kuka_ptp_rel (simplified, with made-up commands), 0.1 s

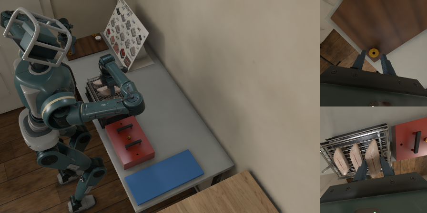R joints 101 26 -91 121 -80 89 95, 329 -47 991, 1 -1 -100, 0 -100 1, 38. L joints 78 107 -100 115 84 -70 46, 259 509 849, 0 1 -100, 61 -79 -1, 44. Torso joints 376. Base. Camera -24 -1195 2319, 31 55 -78, 89 -46 3

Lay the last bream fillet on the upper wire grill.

R: PTP_REL {A1 -0.17, A2 -0.20, A3 -0.18, A4 -0.05, A5 -0.26, A6 -0.13, A7 0.13}
R: GRIP(36.9)
L: PTP_REL {A1 -0.01, A2 0.00, A3 -0.04, A4 -0.09, A5 0.04, A6 0.06, A7 -0.09}
